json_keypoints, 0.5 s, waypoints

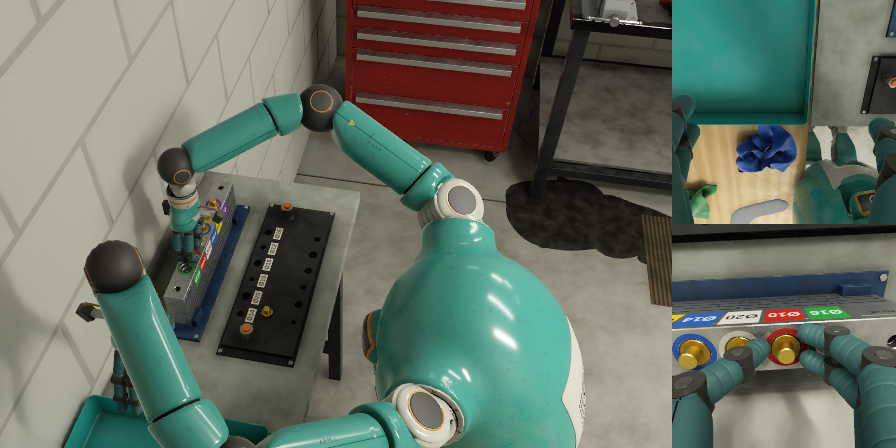R 588 -136 117, 0 4 -100, -6 100 4, 21, tips 0 -20 146, 12 18 147, -12 19 146. L 469 257 335, 0 0 -100, 0 -100 0, 126, tips 0 75 145, 12 -74 147, -12 -74 147. Base. Camera 42 757 1305, 17 -65 -74, -97 -24 -1
{"right": {"points": [588.0, -140.9, 237.0, 588.9, -157.0, 116.3, 586.5, -115.8, 117.8], "thumb": [0.0, -19.5, 145.5], "index": [11.5, 18.2, 146.5], "middle": [-11.5, 19.5, 146.4]}, "left": {"points": [468.5, 257.4, 454.8, 468.7, 184.2, 334.9, 468.6, 330.3, 334.6], "thumb": [0.0, 75.1, 145.4], "index": [11.5, -74.1, 146.5], "middle": [-11.5, -74.1, 146.5]}, "base": [0.0, 0.0, 0.000]}

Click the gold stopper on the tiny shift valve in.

{"right": {"points": [591.4, -131.5, 256.4, 591.7, -149.3, 135.4, 588.9, -102.9, 137.5], "thumb": [0.0, -24.2, 145.9], "index": [11.5, 18.5, 146.6], "middle": [-11.5, 19.7, 145.8]}, "left": {"points": [468.7, 257.1, 454.7, 468.9, 183.8, 334.8, 468.8, 329.9, 334.6]}, "base": [0.1, -0.1, 0.000]}
